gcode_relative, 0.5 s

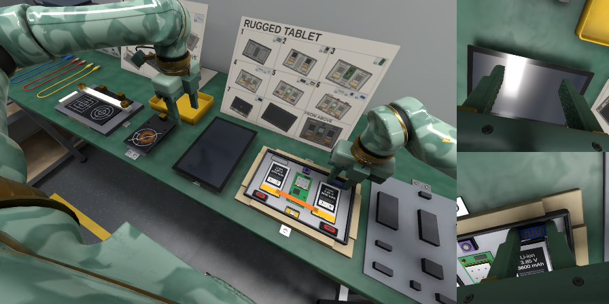R 518 -106 829, 0 0 -100, -1 -100 0, 31. L 454 321 934, 0 0 -100, 100 1 0, 66. Base. Camera 175 36 1264, 53 29 -80, 49 -87 0

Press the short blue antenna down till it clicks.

T1 G91 G1 X0.6 Y9.2 Z8.7 A0.0 B0.0 C0.0 S45.8
